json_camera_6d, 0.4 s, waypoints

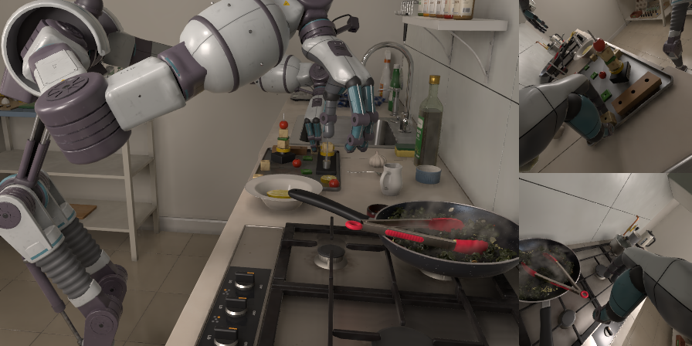R 147 -68 869, -3 95 30, 39 29 -88, 76, tips 21 10 153, 30 106 155, 5 106 155. L 195 -97 1713, 10 95 29, 26 -31 92, 12, tips 22 -34 153, 23 -78 155, 9 -55 80. Base. Camera 480, 0 -95 -32
{"right": {"position": [0.147, -0.068, 0.869], "rotation": [0.922, -0.090, 0.377, 0.387, 0.287, -0.876], "gripper": 0.076, "thumb": [0.021, 0.010, 0.153], "index": [0.030, 0.106, 0.155], "middle": [0.005, 0.106, 0.155]}, "left": {"position": [0.195, -0.097, 1.713], "rotation": [-0.961, 0.014, 0.277, 0.259, -0.308, 0.915], "gripper": 0.012, "thumb": [0.022, -0.034, 0.153], "index": [0.023, -0.078, 0.155], "middle": [0.009, -0.055, 0.080]}, "base": [0.000, 0.000, 0.000]}

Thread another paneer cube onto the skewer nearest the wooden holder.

{"right": {"position": [0.147, -0.068, 0.869], "rotation": [0.922, -0.090, 0.377, 0.387, 0.287, -0.877], "gripper": 0.076, "thumb": [0.022, 0.010, 0.153], "index": [0.030, 0.107, 0.155], "middle": [0.005, 0.106, 0.155]}, "left": {"position": [0.195, -0.132, 1.701], "rotation": [-0.961, 0.014, 0.277, 0.260, -0.308, 0.915], "gripper": 0.000, "thumb": [0.022, -0.043, 0.151], "index": [0.024, -0.070, 0.153], "middle": [0.009, -0.055, 0.079]}, "base": [0.000, 0.000, 0.000]}
